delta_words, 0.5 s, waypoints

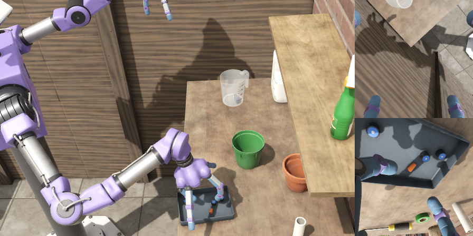R -9 1185 891, 31 94 -14, 90 -34 -28, 75, tips 0 -47 178, 146 0 157, 0 47 178, -146 0 157. L -96 747 1571, 26 97 1, -5 2 -100, 195, tips 0 110 179, 110 0 179, 0 -110 179, -110 0 179. Camera 1268, -6 66 75, 100 9 0

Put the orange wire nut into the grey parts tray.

R left 33 up 56 away 5 tipnear 3 cw 10 tipright 7 open 4t500498501i499500500m500502501r500500500 L right 0
